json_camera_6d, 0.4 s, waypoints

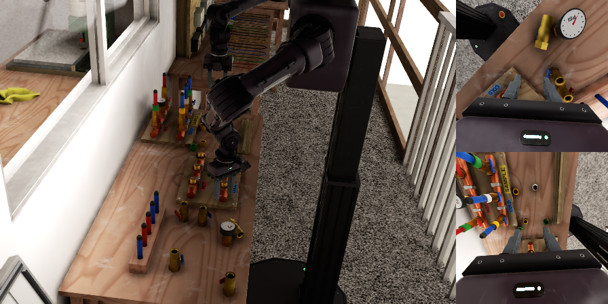R -44 -266 2079, -6 86 51, 99 10 -5, 46. L -15 132 1709, -6 86 51, -78 28 -56, 46. Base. Camera 1097, 6 -86 -51
{"right": {"position": [-0.044, -0.266, 2.079], "rotation": [0.098, -0.507, 0.856, 0.993, 0.104, -0.053], "gripper": 0.046}, "left": {"position": [-0.015, 0.132, 1.709], "rotation": [0.622, 0.432, -0.653, -0.781, 0.278, -0.559], "gripper": 0.046}, "base": [0.000, 0.000, 0.000]}

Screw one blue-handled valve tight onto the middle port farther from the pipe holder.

{"right": {"position": [-0.044, -0.266, 2.079], "rotation": [0.099, -0.507, 0.856, 0.993, 0.105, -0.052], "gripper": 0.046}, "left": {"position": [-0.069, 0.145, 1.680], "rotation": [0.898, 0.274, -0.344, -0.436, 0.443, -0.784], "gripper": 0.046}, "base": [0.000, 0.000, 0.000]}
